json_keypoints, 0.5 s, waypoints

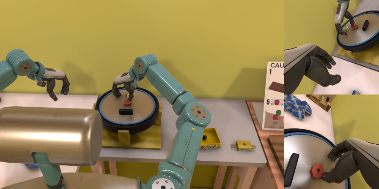R 662 -179 115, 2 0 -100, 64 77 1, 43, tips 15 17 124, 24 74 125, 6 74 125. L 605 67 199, 0 0 -100, -76 65 0, 30, tips 15 -24 124, 21 -70 125, 4 -70 125. Base. Camera -269 -150 861, 78 -9 -62, -12 -99 -1
{"right": {"points": [660.2, -178.9, 234.8, 642.0, -203.5, 114.6, 682.1, -155.2, 115.1], "thumb": [14.6, 16.7, 124.3], "index": [23.8, 74.4, 125.1], "middle": [6.4, 74.4, 125.3]}, "left": {"points": [605.3, 66.7, 318.7, 586.2, 83.5, 198.8, 624.5, 50.7, 198.7], "thumb": [15.1, -24.3, 124.3], "index": [21.3, -69.6, 125.3], "middle": [3.9, -69.8, 125.1]}, "base": [0.0, 0.0, 0.000]}

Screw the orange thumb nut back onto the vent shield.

{"right": {"points": [649.0, -191.4, 232.9, 629.0, -219.8, 113.1, 666.5, -162.9, 112.7], "thumb": [19.4, 12.2, 124.3], "index": [23.8, 73.7, 125.0], "middle": [6.4, 74.0, 125.2]}, "left": {"points": [603.9, 66.7, 318.9, 585.3, 83.2, 198.8, 624.4, 50.6, 199.0], "thumb": [14.9, -24.4, 124.3], "index": [21.3, -70.3, 125.8], "middle": [4.6, -69.9, 125.5]}, "base": [-0.2, 0.0, 0.000]}
